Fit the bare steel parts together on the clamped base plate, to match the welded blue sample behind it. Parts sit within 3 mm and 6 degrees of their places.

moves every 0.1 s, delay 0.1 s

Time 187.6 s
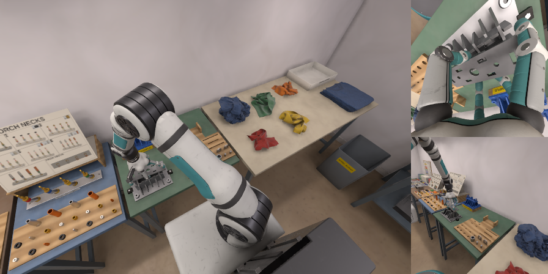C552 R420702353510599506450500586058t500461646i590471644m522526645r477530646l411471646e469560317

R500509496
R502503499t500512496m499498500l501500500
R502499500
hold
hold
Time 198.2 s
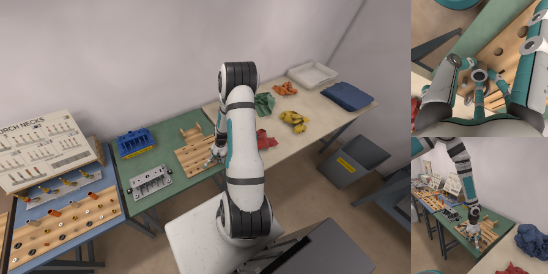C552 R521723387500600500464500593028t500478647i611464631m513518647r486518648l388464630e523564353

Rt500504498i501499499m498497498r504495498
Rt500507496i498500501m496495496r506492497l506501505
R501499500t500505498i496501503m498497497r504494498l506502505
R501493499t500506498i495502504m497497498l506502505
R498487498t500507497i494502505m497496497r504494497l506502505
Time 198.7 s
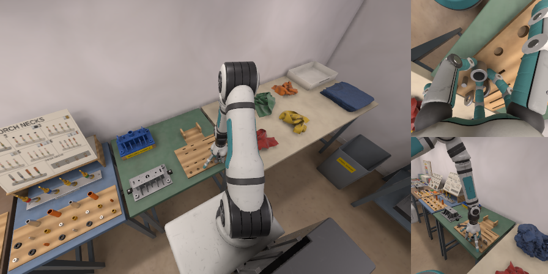C552 R521723387500600500464500593027t500478647i608465633m512516647r487518647l392465634e523564352

R485482494i494502505l506502505
R471480489500499500500i494502504l506502504
R459483484500498500500t500508496i494502504m497495498r504493497l506502504
R452488482500498500500t500509495i494502504m496495497r504492496l506502504
R450490481500498500500t500510495i493502504m495494497r505491496l507502504
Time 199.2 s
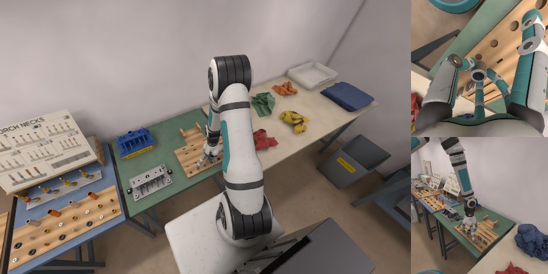C552 R508714382500600500463500593026t500479647i599468640m512516646r487518647l401468640e516557346

R450490481500498501500
R451490481499498501500t500509496i496501502l504501502
R451490481499498501500i496501502l504501502
R450490482500498501500
R450490482500498501500
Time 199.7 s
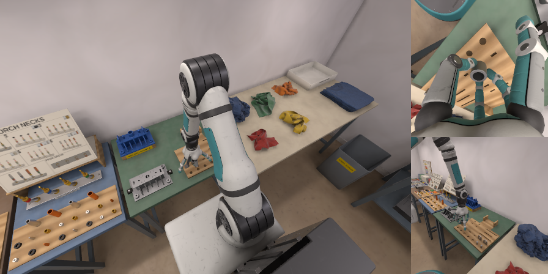C552 R481709372500600500459500591026t500479647i592470644m512516646r487517647l408470644e500553337

R451490482500497500500i498501501m496494497l502501501
R451490482
R451490482500498501500
R451490481499498501500
R451490482499498501500
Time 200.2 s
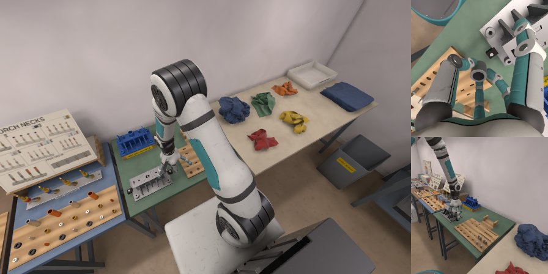C552 R453705362501600500456500590026t500479647i590471645m512516647r487517647l410471645e487552327

R452490482500497501500
R453491482500497501500
R454492482500498501500
R461496485500498501500
R470501489
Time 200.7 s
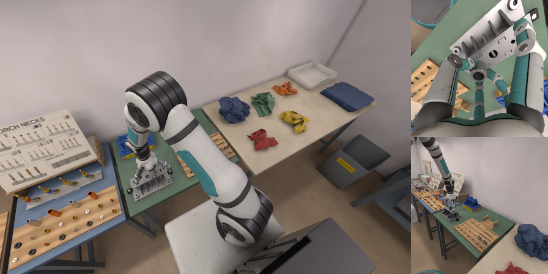C552 R427700353500600500452500588026t500479647i590471645m512516647r487517647l411471645e477554319

R483506494
R494507497
R500504499
R501500500
hold
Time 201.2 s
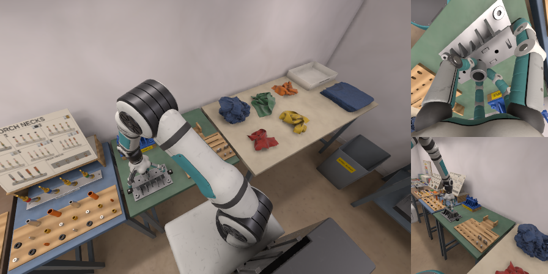C552 R421703351500600500451500587026t500479647i590471645m512516647r487517647l411471645e471558317

Rt500510495m496495497r504491495
hold
hold
hold
R503498500
hold
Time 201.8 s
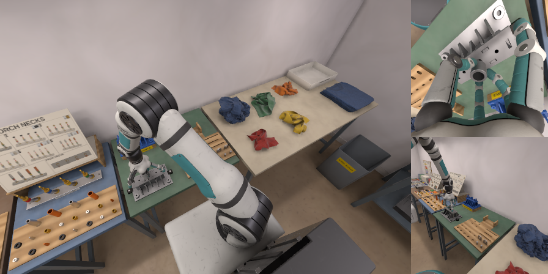C552 R421703351500600500451500587026t500479647i590471645m512516647r487517647l411471645e471558318

hold
hold
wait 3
R501502499
R501506499
R501507499
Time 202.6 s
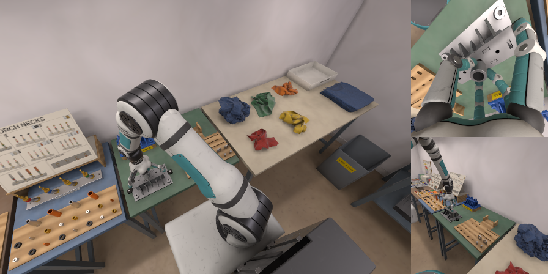C552 R421704351500600500451500587026t500479647i590471645m512516647r487517647l411471645e471558318

R501506500
R500505500
R500504500
hold
hold
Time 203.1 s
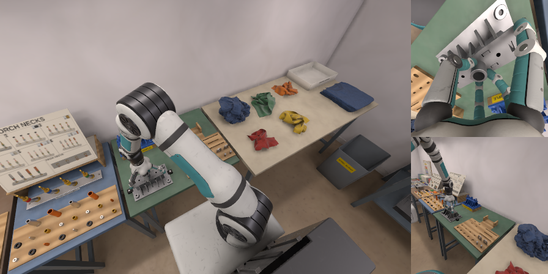C552 R421708351500600500451500587026t500479647i590471645m512516647r487517647l411471645e470561319

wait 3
Rt500505498m498497499r502495498
Rt500499500m500499500r500499500
Rm500501500r500501500
R502500499m500501500r500501500
Rt500500499m501501500r499501500
Rt500499500m501501500
Rt500495500i502500499m503504499r497504499l498500499
Rt500493500i512496493m504506499r497505499l488496493
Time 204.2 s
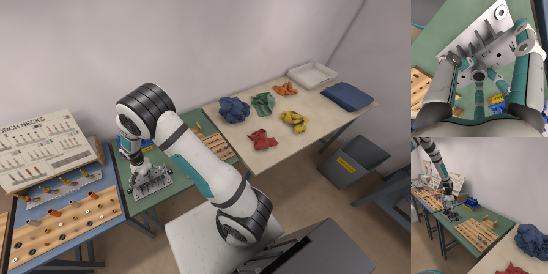C552 R421708350500600500451500587030t500477647i590471645m513518647r486519647l411471645e470561319

Rt500495500i513496492l483494489
Rt500498500i515495490r499502500l483494488
Ri512496491l489496491
Ri509497493l492498494
R501495500i506498495
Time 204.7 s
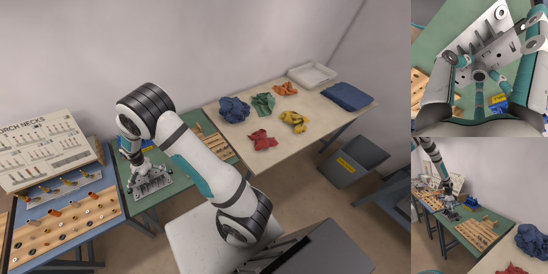C552 R421708350500600500451500587042t500471647i606466635m517524646r483523646l392465633e470561319

R501489500l497499498
R503479501i502499498
R507468503
R519469508t500504500m499498500r502497500
R536481516t500507500m497495500r504495500
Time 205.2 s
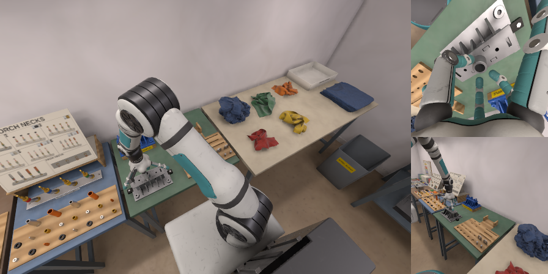C552 R422700351500600500451500587042t500471647i612463629m517524646r483524647l388464630e474556317

R547495522t500510500m495492500r506492500
R549503524t500505500m496495500r503496500
R549506524t500505500m497496500r503496500
R549506523500500499500t500502499m500499499r501499499
R550506523t500505498i498501502m498497499r503496498l501500500
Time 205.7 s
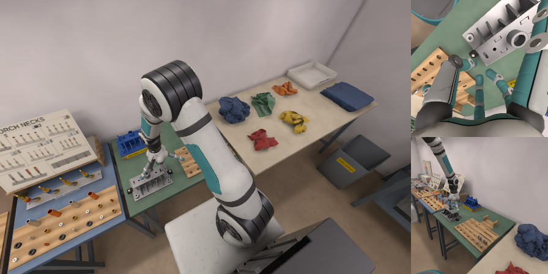C552 R444697362499600500451500587025t500480647i613463629m512517646r488517647l388464630e486550322

R549506523t500501500i501500500m499498500r501498500l499500499
R549507523t500502500i499500500m499499500r501499500
R549507523t500504498i497501502m498497498r502497498l499500499
R550506523t500499500i500500499m500501500r500501500l497499497
R550506523m500500501r499501501l496499496
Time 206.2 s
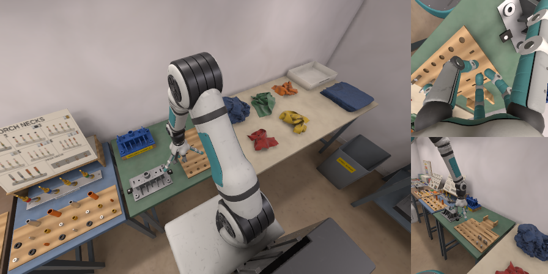C552 R470701375500600500451500587018t500485646i610464632m511514646r490514646l390465632e497550332

R549507524i504499497l496499496
R549507524
R549506523i504499496l498499498
R549506523
R548507523
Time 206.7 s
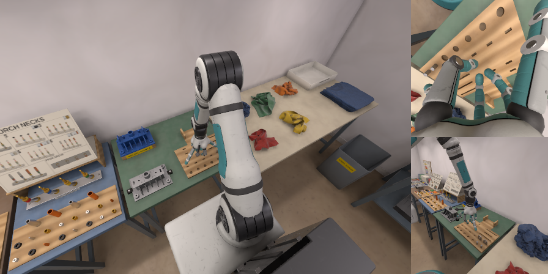C552 R496705388500600499451500587020t500482646i611464631m511515647r489515647l390465632e510553341

R547507523l496499496
R542507520
R534509516
R523510510
R512509505l498499497
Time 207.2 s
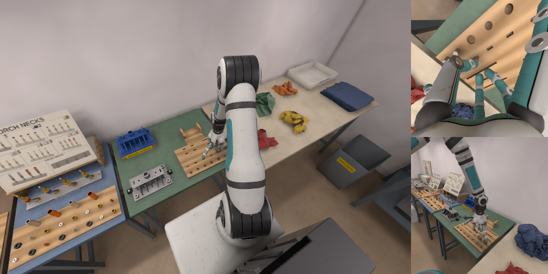C552 R519709400500600500451500587020t500482646i613464629m511515647r489515647l390465632e523559348

R504507501
Rl498499498
Rl498499498
hold
Rl496499496
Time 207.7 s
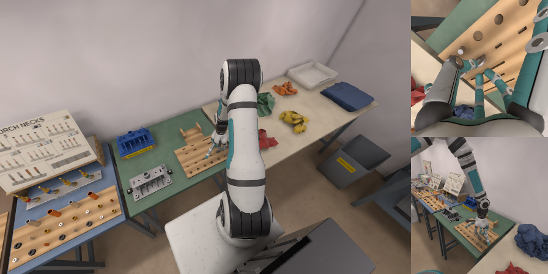C552 R522712401500600500451500587020t500482646i613464629m511515647r489515647l391465633e524561350

hold
hold
R500499499l498499498
hold
hold
Rl496499496
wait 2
R500504499
R500509500
R500513500
R500515500
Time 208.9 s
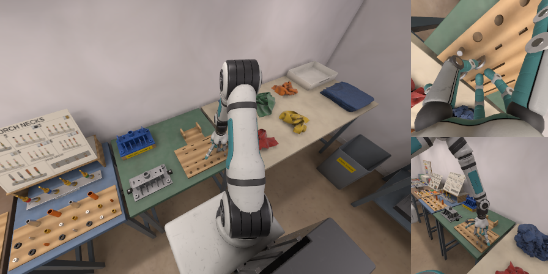C552 R522714401500600500451500587020t500482646i613464629m511515647r489515647l391465633e524563351

R500514499
R501511499
hold
hold
R500499499
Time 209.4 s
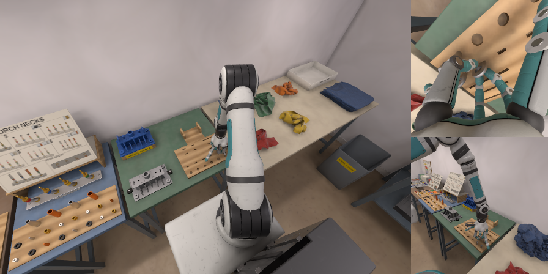C552 R522721401500600500451500587020t500482646i613464629m511515647r489515647l391465633e524568355

Rt500503500m498497500r502497500
Rt500504500m497496500r503496500
Rt500504500m497496500r503496500
Rt500504501m497496500r503496500
Rt500504501m497496500r503496500
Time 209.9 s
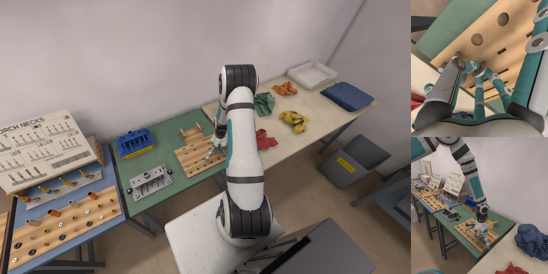C552 R522721401500600500451500587011t500486646i613464629m508511647r492511647l391465633e524568355

Rt500505500m497496500r503495500
Rt500506499m496495499r504495499
Rt500506500m495494502r505494502
R500496499t500504497m494493498r506493498
R500490499t500513490i496501504m490488488r510488488l499499499
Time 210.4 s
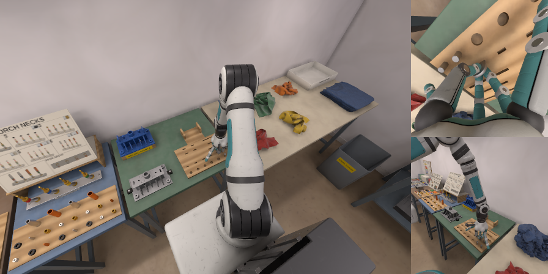C552 R522721401500600500451500587002t500493647i613464629m507508651r493508651l391465633e524568355

R494485496t500521482i494502505m485481479r515481479l502500502
R482482490500499501500t500523482i494502505m485482479r516482479l505501504
R474484485500494501500t500521484i494502505m486482482r515482482l506502505
R472488485500487500500i494502505l506502505
R469491484500483500500i494502504l505502504
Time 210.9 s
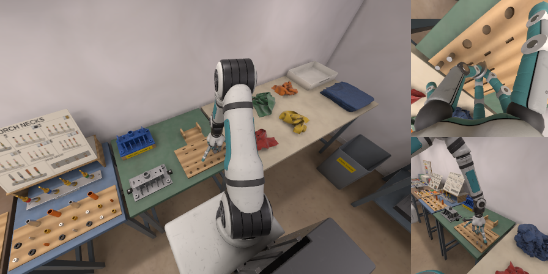C552 R514713397500600500446500584000t500496644i606466635m505506646r494506647l396466637e521561350

R461490480500482500500i494502504
R455489476500482500500i493502504
R453489475500482500500i493502504
R453489475500482501500i493502504
R454489476500482501500i493502504l501500500
